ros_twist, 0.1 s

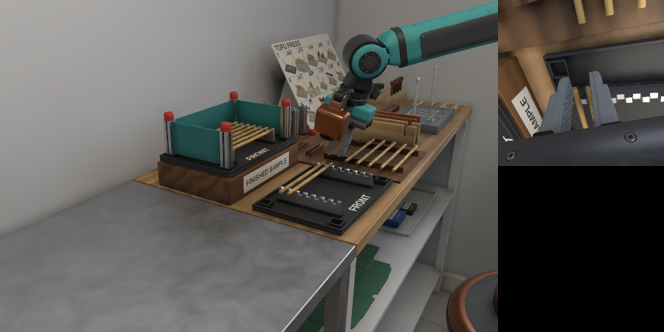R 491 404 74, 22 5 -97, -95 -20 -22, 20. Base. Camera -117 1295 439, 67 -65 -36, -70 -71 -1

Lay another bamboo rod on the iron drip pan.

twist: {linear: {x: 0.043, y: -0.212, z: 0.000}, angular: {x: -0.11, y: 0.35, z: 0.01}}
gripper: {position: 0.020}
cmd_vel: {linear: {x: 0.000, y: 0.000}, angular: {z: 0.00}}
